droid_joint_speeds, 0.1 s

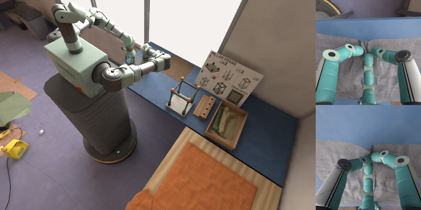R joints 79 16 -107 83 -123 82 77, 510 -55 814, 0 -1 -100, -87 49 0, 3, tips 0 -1 145, 12 8 144, -11 7 144. L joints 88 21 -122 89 106 -67 -62, 507 117 813, 1 0 -100, 86 51 0, 9, tips 0 15 144, 17 -10 144, -3 -2 143. Torso joints 408. Base. Camera -272 -690 1875, 46 27 -85, 61 -79 7

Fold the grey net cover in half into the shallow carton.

[0.00, 0.00, 0.00, 0.00, 0.00, 0.00, 0.00, 1.00, 0.000, 0.000, 0.000, 0.000, 0.000, 0.000, 0.000, 0.000, 0.000, 0.00, 0.00, 0.00, 0.00, 0.00, 0.00, 0.00, 0.97, 0.000, -0.012, -0.002, 0.000, 0.000, 0.000, 0.015, 0.009, -0.004, 0.000, 0.000, 0.000, 0.00]
